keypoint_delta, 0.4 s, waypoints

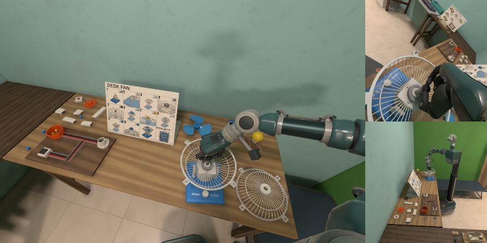R 102 538 273, -1 100 0, -99 -1 -14, 8, tips 17 31 106, 18 63 107, 6 45 63, -10 43 56, -22 42 51. Base. Camera 728, 0 75 66, 100 0 0

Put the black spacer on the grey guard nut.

R501525500492500500508500502t500506498i501493497m500500501r500499500l501499501 B500500500
